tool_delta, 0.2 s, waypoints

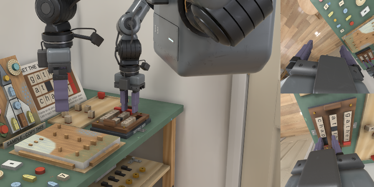R -37 515 1442, 0 100 0, -89 0 46, 30. L -180 319 956, 0 100 0, -19 0 98, 94. Base. Camera 587, 0 31 95, 100 0 0

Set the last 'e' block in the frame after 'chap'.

R494543497500500500500 L500500500 B500500500
